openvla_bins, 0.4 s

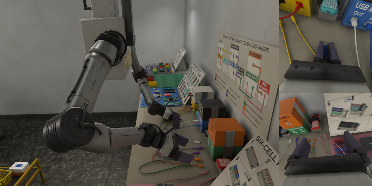R 184 225 764, 92 37 9, -6 38 -93, 94. L 259 164 1327, 93 35 14, 0 37 -93, 15. Base. Camera 681, -6 -93 -37

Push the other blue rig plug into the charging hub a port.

128 128 128 128 128 128 255 128 110 111 128 129 128 0 128 128 128
